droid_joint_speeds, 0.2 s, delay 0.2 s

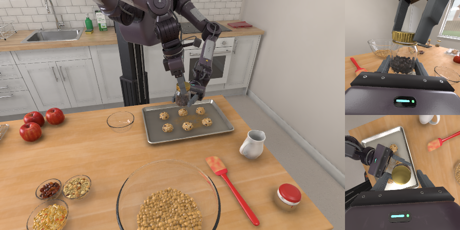R joints -10 123 5 122 -48 20 106, 445 -330 233, 23 15 -96, 53 -85 0, 80. L joints 62 -3 -107 66 20 18 -110, 445 -335 162, 5 -100 0, -100 -5 0, 59. Torso joints 855. Camera 770 -935 597, -42 69 -59, 85 53 0

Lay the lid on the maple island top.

[-0.45, 0.27, 0.38, -0.30, -0.32, 0.30, 0.85, 0.28, -0.01, -0.01, 0.00, -0.01, 0.00, -0.01, -0.01, 0.54, 0.004]
